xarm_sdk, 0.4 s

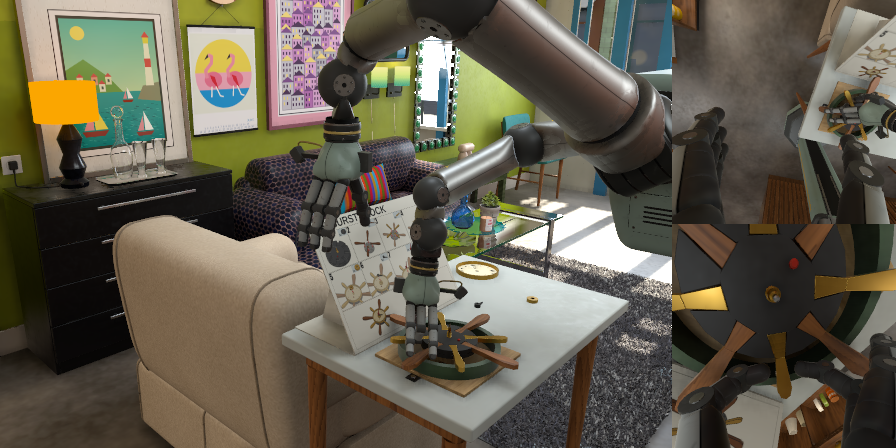R 480 114 41, -2 20 -98, -64 75 17, 24, tips 0 -24 129, 23 95 135, 0 19 131, -23 96 135. L 478 365 351, 0 0 -100, 9 -100 0, 126, tips 0 76 145, 23 -74 147, 0 -74 147, -23 -74 147. Base. Camera -109 1091 640, 61 -74 -29, -77 -64 1
right.set_servo_cartesian([480.3, 114.3, 41.2, 170.4, 6.3, -140.6])
right.set_gripper_position(165)
right.move_thumb(0.0, -23.6, 129.0)
right.move_index(23.0, 95.2, 135.3)
right.move_middle(0.0, 18.6, 130.7)
right.move_ring(-23.0, 96.3, 134.6)
left.set_servo_cartesian([478.4, 365.4, 350.5, -179.8, 0.1, 5.4])
left.set_gripper_position(850)
left.move_thumb(0.0, 75.7, 144.9)
left.move_index(23.0, -74.0, 146.6)
left.move_middle(0.0, -74.0, 146.6)
left.move_ring(-23.0, -74.0, 146.6)
base.move(0.0, 0.0, 0.0)

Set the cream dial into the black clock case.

right.set_servo_cartesian([480.6, 114.7, 46.3, 170.4, 6.3, -140.6])
right.set_gripper_position(183)
right.move_thumb(0.0, -24.7, 128.8)
right.move_index(23.0, 102.2, 130.3)
right.move_middle(0.0, 23.1, 130.5)
right.move_ring(-23.0, 101.2, 130.5)
left.set_servo_cartesian([478.3, 365.2, 350.6, -179.8, 0.1, 5.4])
base.move(-0.1, -0.1, 0.0)
